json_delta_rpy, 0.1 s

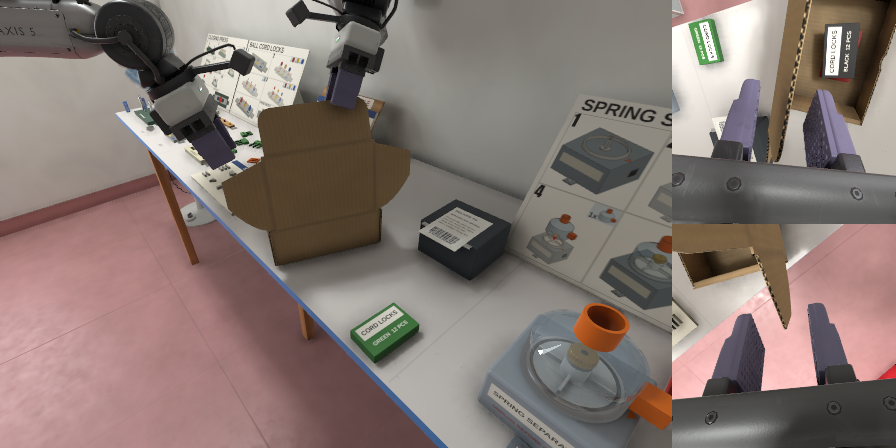R 460 -156 243, 18 31 -93, 90 -44 2, 36. L 504 44 286, 11 -47 -88, -89 35 -30, 36. Base. Camera 962 -313 446, -66 48 -58, 62 79 -5

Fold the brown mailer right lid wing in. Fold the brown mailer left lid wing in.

{"right": {"position": {"x": -0.7, "y": -0.8, "z": -3.9}, "rotation": {"roll": 0.0, "pitch": -0.4, "yaw": 1.5}}, "left": {"position": {"x": 13.6, "y": 18.9, "z": -12.0}, "rotation": {"roll": 1.3, "pitch": 2.4, "yaw": -0.1}}}
